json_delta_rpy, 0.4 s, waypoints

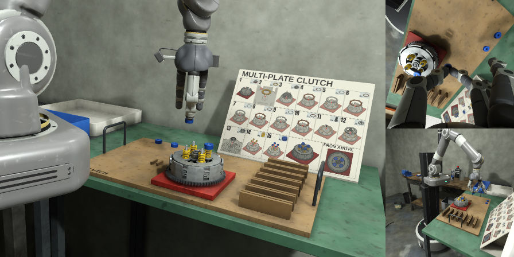R 552 140 168, 0 1 -100, 64 77 1, 0, tips 0 -14 176, 30 96 176, 0 8 178, -30 96 176. Camera -69 -545 360, 66 71 -25, 74 -66 7

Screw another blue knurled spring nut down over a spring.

{"arm": {"position": {"x": -37.2, "y": -37.9, "z": 0.6}, "rotation": {"roll": -0.2, "pitch": 0.2, "yaw": 44.6}, "thumb": {"thumb_x": 0.0, "thumb_y": 9.1, "thumb_z": -3.9}, "index": {"index_x": 0.0, "index_y": -0.4, "index_z": 0.2}, "middle": {"middle_x": 0.0, "middle_y": -14.6, "middle_z": -6.8}, "ring": {"ring_x": 0.0, "ring_y": -0.4, "ring_z": 0.2}}}
